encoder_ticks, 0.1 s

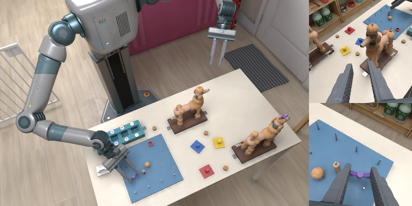R joints 32 53 -54 107 -152 50 42, 666 -310 860, 66 16 -73, 24 -97 0, 41. L joints 10 73 -4 128 -89 60 -14, 518 321 1111, 45 -57 -68, -79 -62 0, 32. Torso joints 809. Base. Camera 1036 -337 2018, -48 26 -84, 58 81 -8
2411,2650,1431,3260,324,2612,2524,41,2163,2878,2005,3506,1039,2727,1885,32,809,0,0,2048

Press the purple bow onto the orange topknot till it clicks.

2451,2676,1448,3320,378,2676,2518,31,2163,2878,2005,3506,1039,2727,1885,32,809,0,0,2048
